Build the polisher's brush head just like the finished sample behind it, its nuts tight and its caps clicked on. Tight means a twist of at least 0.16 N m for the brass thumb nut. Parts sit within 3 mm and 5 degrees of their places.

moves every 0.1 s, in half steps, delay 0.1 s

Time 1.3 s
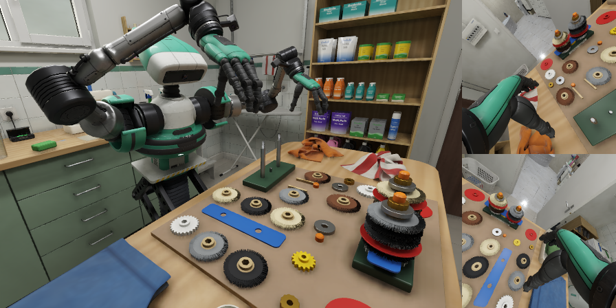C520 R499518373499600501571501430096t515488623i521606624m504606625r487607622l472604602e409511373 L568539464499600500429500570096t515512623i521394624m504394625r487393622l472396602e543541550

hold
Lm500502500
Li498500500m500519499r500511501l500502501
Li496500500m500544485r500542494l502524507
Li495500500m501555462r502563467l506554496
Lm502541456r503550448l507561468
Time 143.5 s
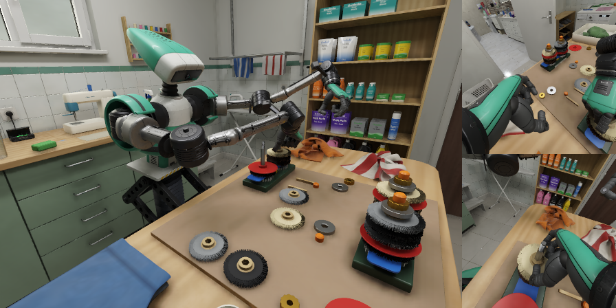C520 R542575463469590530563496578023t516520606i516574608m506544574r490540564l479538558e468548399 L591548466463591480454500589023t516480607i516426608m506457574r490460566l479461560e534540537

R495428479500508500500l500501501
R496454454500520500500e476472464
R497486427499530502500
R494506412499536502500
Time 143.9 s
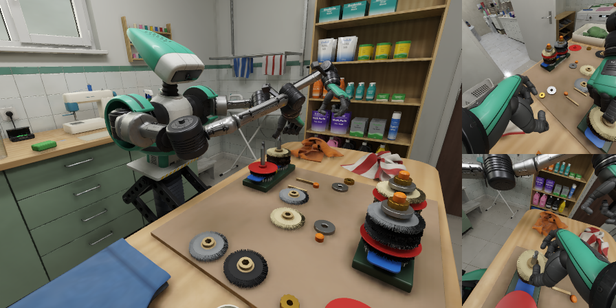C520 R542561457472590532570496571023t516520606i516574608m506544574r490540565l479539559e464541393 L591548466463591480454500589023t516480607i516426608m506457574r490460566l479461560e534541537

R492518407502538501500
R494518408502538501500
R494516408500540500500r500500501
R494516408499540502500
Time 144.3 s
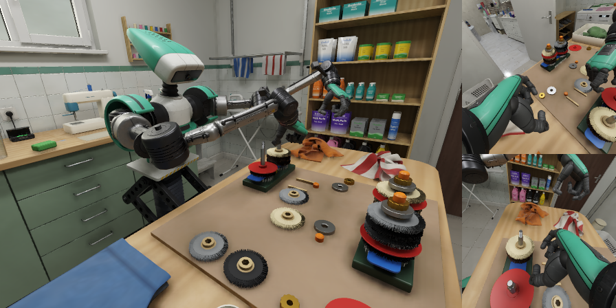C520 R542565438481590540587497549023t516520606i516574608m506544574r490540565l479539559e451544381 L590548465463591480454500589023t516480607i516426608m506457574r490460566l479461560e534540537

R494518408499538502500e442498464
R494518408500538500500e445496467
R494516408500540500500
R494518408500540500500
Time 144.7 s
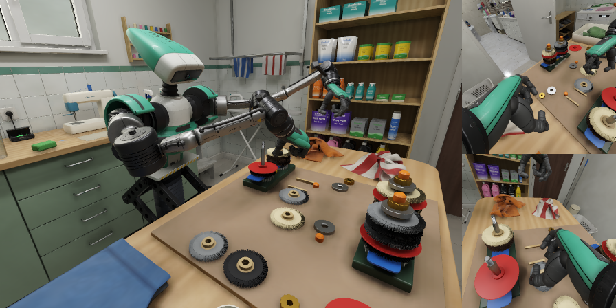C520 R541569418493590544598497522023t516520606i516574608m506544574r490540566l479539559e439544374 L590548466463591480454500589023t516480607i516426608m506457574r490460566l479461560e534541537

R494516408499538502500
R493518409499538502500
R495518410500540500500
R495518410500540500500e463494489
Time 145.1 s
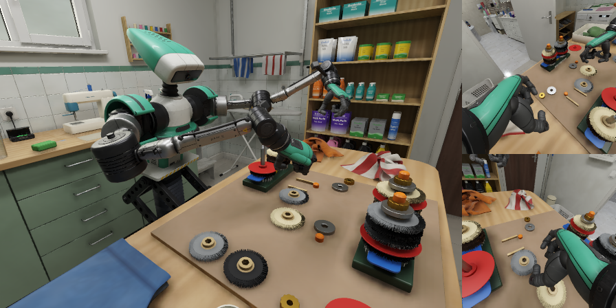C520 R540572399505590544600498493023t516520606i516574608m506544574r490540566l479539559e430545370 L590548466463591480454500589023t516480607i516426608m506457574r490460566l479461560e534540537

R493516409499538502500
R493516409499538502500
R493518409499540502500
R495518410500540500500
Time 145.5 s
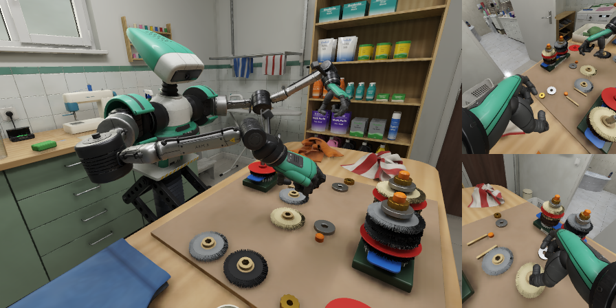C520 R540576379516590541594499465023t516520606i516574608m506544574r490540566l479539559e424544369 L590548466463591480454500589023t516480607i516426608m506457574r490460566l479461560e534540537

R495518410498540499500
R495518410497540501500
R494516412499540502500e494494499
R495516410500540500500e500494500
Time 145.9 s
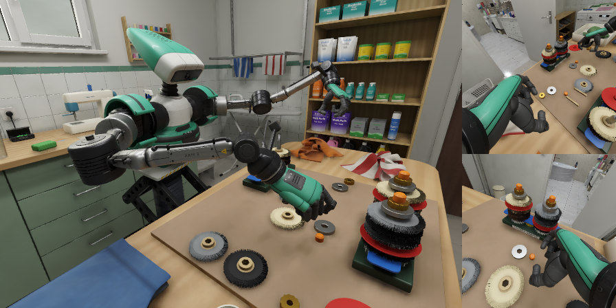C520 R539580360527590534580499440023t516520606i516574608m506544574r490540566l479539559e422544368 L590548466463591480454500589023t516480607i516426608m506457574r490460566l479461560e534540537

R495516410500538500500e506498501
R496516413499538502500e514502503
R496518413497540501500e519500503
R497518411497540501500
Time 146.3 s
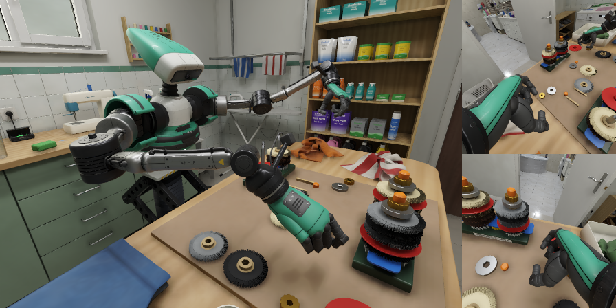C520 R539584341535590526560500420023t516520606i516574608m506544574r490540566l479539559e425544369 L590548466463591480454500589023t516480607i516426608m506457574r490460566l479461560e534540537

R497516411500540500500
R495516415500540500500
R495516422499536502500
R497514432499532502500
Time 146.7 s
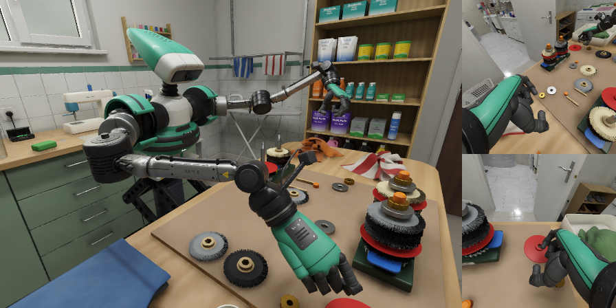C520 R538588322540590515535501406023t516520606i516574608m506544574r490540566l479539559e432545371 L590548466463591480454500589023t516480607i516426608m506457574r490460566l479461560e534540537

R500510450497524501500
R501506466497516501500
R501502482500508500500
hold
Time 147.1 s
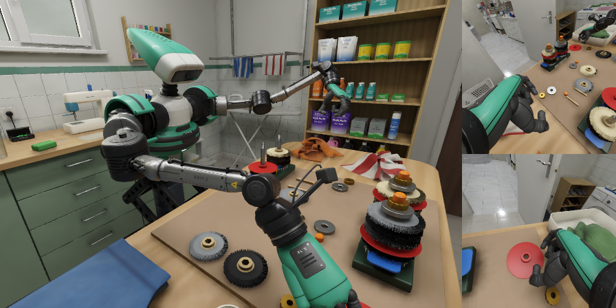C520 R538590311541591509520500402023t516520606i516574608m506544574r490540566l479539559e438546374 L591548466463591480454500589023t516480607i516426608m506457574r490460566l479461560e534540537

hold
hold
hold
R505504503
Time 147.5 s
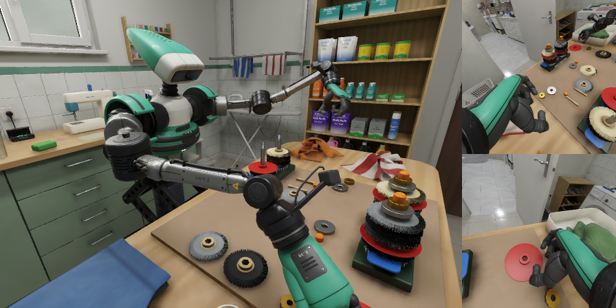C520 R538590311541591509519500402023t516520606i516574608m506544574r490540566l479539559e438546374 L590548466463591480454500589023t516480607i516426608m506457574r490460566l479461560e534540537

R513510505
R527522508
R536530509
R532536508
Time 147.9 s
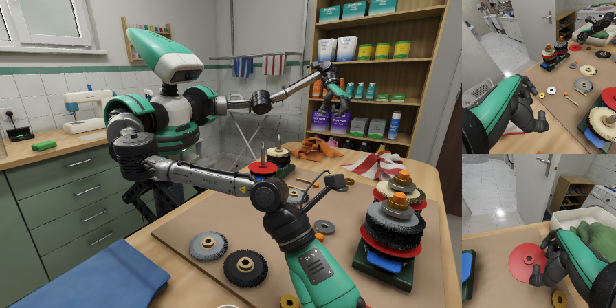C520 R543594312541591509520501402023t516520606i516574607m506544574r490540566l479539559e445547377 L590548466463591480454500589023t516480607i516426608m506457574r490460566l479461560e534540537

R522536505498502499500
R512530502497500501500
R506522501t500502500i500497500
R502510501t501504500i501495500
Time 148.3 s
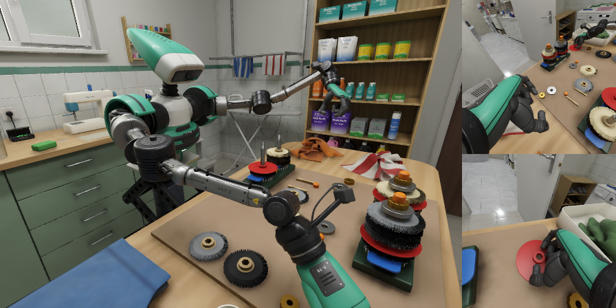C520 R546601313541591508520500402023t516520606i517573607m506544574r490540566l479539559e451550381 L590548465463591480454500589023t516480607i516426608m506457574r490460566l479461560e534540537

Rt501505500
R498500499500502500500i501495500
Ri500495500
Rt500502500i500495500
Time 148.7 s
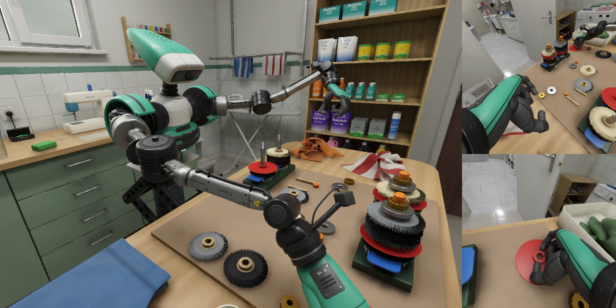C520 R546601313541591508519500402015t517525606i517567608m506544574r490540566l479539559e451550382 L590548466463591480454500589023t516480607i516426608m506457574r490460566l479461560e534540537

Rt500499500i500499500
Rt500502499i501497498m500500498r500500498l500500499
Rt500505498i501494497m500500497r500500497l501500497
Rt500506498m500500497
Rt500508498i501492497m500500497r500500497l501501497
R500496500m500500497r500500497
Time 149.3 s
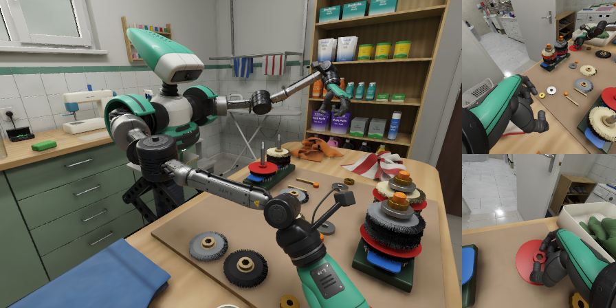C520 R546601313541591508519500402014t517526606i517566608m506544571r491540563l479539557e451550382 L590548466463591480454500589023t516480607i516426608m506457574r490460566l479461560e534540537

R500486500m500500497l500500498
R499472502m500500497r500500497l500500498
R499456513
R499446531500498500500m500500497r500500497l500501498e461472472
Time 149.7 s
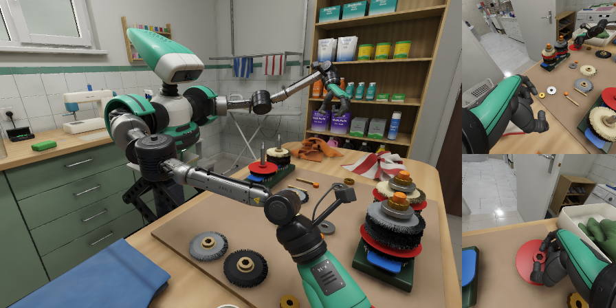C520 R546597313541591508519500402014t517526607i517566608m506544567r491540560l479540554e449548380 L591548465463591480454500589023t516480607i516426608m506457574r490460566l479461560e534540537

R498452558500496500500e446472466
R497462583500492500500m500500497r499501498l500501498e442480468
R499468600501490498500e448484474
R500466607501490498500
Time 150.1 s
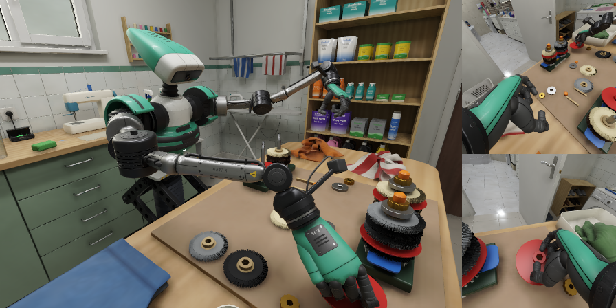C520 R546589324541591508521499402014t517526607i517566608m506544564r490540558l479541552e440544374 L590548466463591480454500589023t516480607i516426608m506457574r490460566l479461560e534540537

R498468611502490501500m500501499r500502499l500501499
R500466612502490501500
R499466614502490501500
R499468614502490501500e494482499
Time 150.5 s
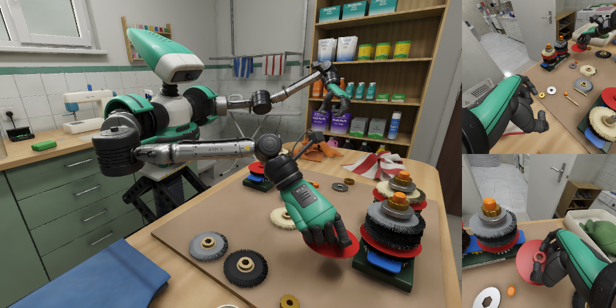C520 R546582347541590511528499404014t517526607i517566608m506545563r490542556l478542551e433542371 L590548466462591480454500589023t516480607i516426608m506457574r490460566l479461560e534540537

R500466612502490501500
R500466612502490501500
R499468614502488501500
R501466615500488500500e520482509
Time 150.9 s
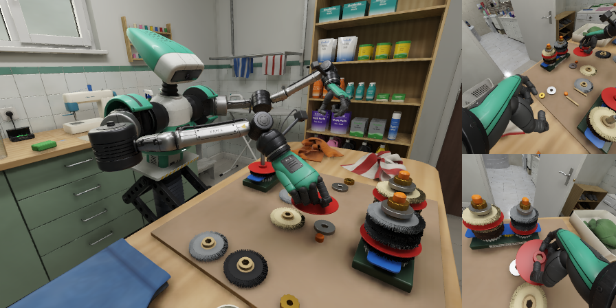C520 R545575374540590514535500406015t517526607i517566608m506545563r490542556l478542551e433538372 L590548466463591480454500589023t516480607i516426608m506457574r490460566l479461560e534540537

R500466612500490500500e525476512
R500466612501490503500
R499466614501490503500
R500466612500490500500
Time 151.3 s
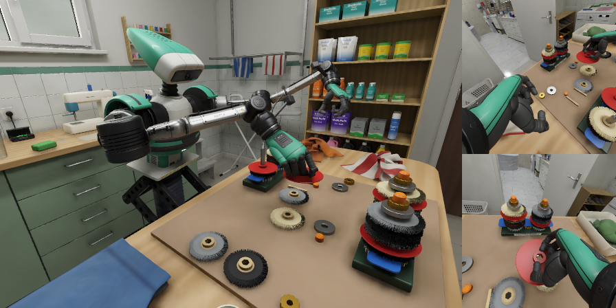C520 R544568397538591517542500409015t517526607i517566608m506545563r490542556l478542551e440534375 L590548466463591480454500589023t516480607i516426608m506457574r490460566l479461560e534540537

R498468611500490500500
R498468611502490501500e544478529
R498466611502490501500e547474535
R499466609500492500500e548472540
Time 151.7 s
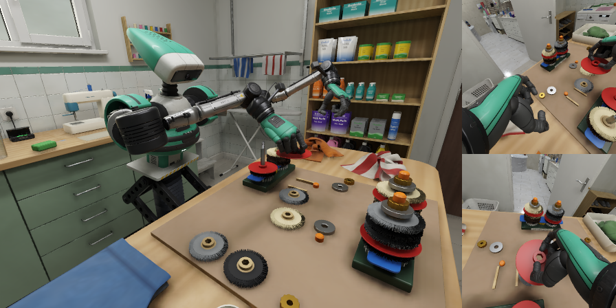C520 R544561421537591520548500412015t517526607i517566608m506545563r490542556l478542551e449530381 L590548465463591480454500589023t516480607i516426608m506457574r490460566l479461560e534541537

R499468605500492500500
R499474593500492500500
R499478568
R497488542500496500500
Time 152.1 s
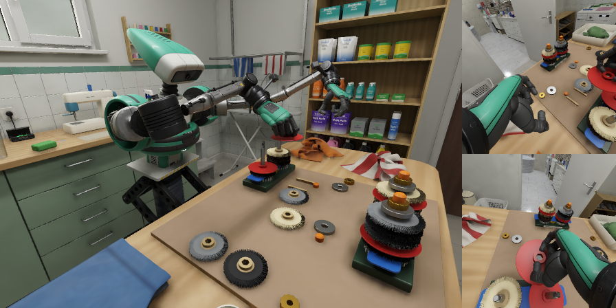C520 R544555442536591522553499415015t517526607i517566608m506545563r490542556l478542551e458526390 L591548466463591480454500589023t516480607i516426608m506457574r490460566l479461560e534540537

R499494518
hold
R500498500
hold
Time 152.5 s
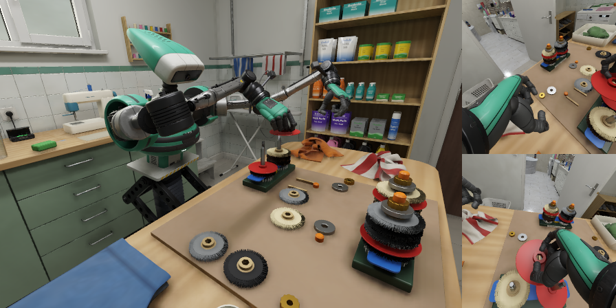C520 R544554445536591522553499416015t517526607i517566608m506545563r490542556l478542551e459525391 L590548465463591480454500589023t516480607i516426608m506457574r490460566l479461560e534540537

R499500502
R498500508
R499502518502498501500
R499504536
R499506552500496500500e523494529
